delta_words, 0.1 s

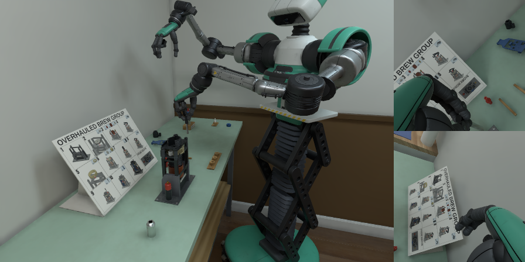R -131 45 1107, 1 100 0, -79 1 -61, 70, tips 15 4 124, 24 89 125, 7 89 125, -10 40 66, -22 39 59. L -44 282 932, 0 100 3, 87 2 -49, 0, tips 15 -39 124, 23 -52 125, 6 -57 125, -11 -43 56, -22 -42 51. Base. Camera 551, -1 35 94, 100 2 0

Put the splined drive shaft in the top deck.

R right 0 open 1t500500500i500500500m500500500r500500500l500500500 L left 29 up 28 near 35 ccw 1 close 1t500487495i500504499m500511495r500500500l500500500 B500500500
